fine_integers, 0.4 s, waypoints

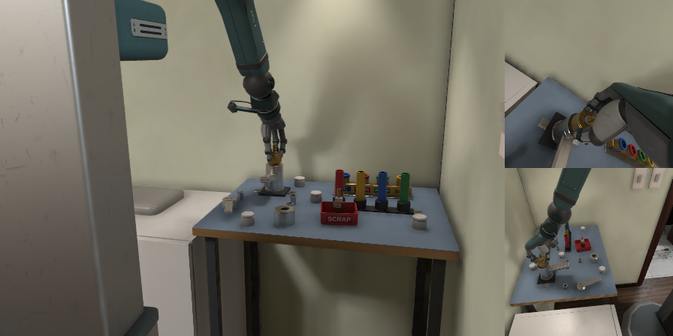R 693 -167 964, -1 -2 -100, 97 -25 -1, 33, tips 16 21 125, 21 69 125, 4 69 125. Base. Camera -522 -373 1231, 95 21 -24, 21 -98 -3
69326,-16716,96421,24818,19190,-326,3333,1608,2105,12476,2110,6941,12527,399,6934,12545,0,0,0

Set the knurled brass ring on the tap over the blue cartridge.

69281,-16758,96510,24834,19182,-345,3568,1600,1876,12481,2122,7165,12539,392,7144,12552,11,0,-1
